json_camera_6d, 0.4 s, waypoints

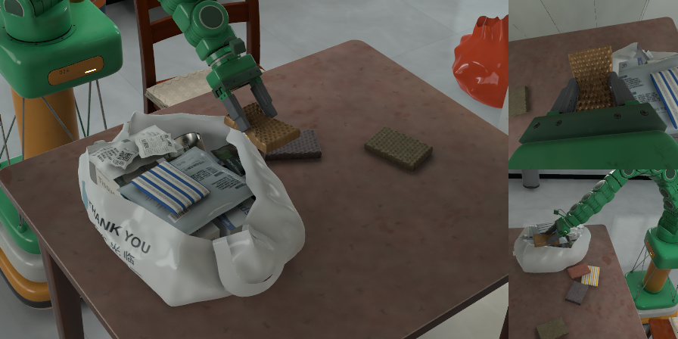R 6 -101 1682, 48 88 -4, -76 39 -52, 59. Camera 1232, 3 -78 -63
{"arm": {"position": [0.006, -0.101, 1.682], "rotation": [0.443, -0.277, -0.853, -0.758, 0.393, -0.521], "gripper": 0.059}}

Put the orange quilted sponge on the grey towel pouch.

{"arm": {"position": [-0.086, -0.062, 1.667], "rotation": [0.487, -0.300, -0.820, -0.692, 0.440, -0.572], "gripper": 0.058}}
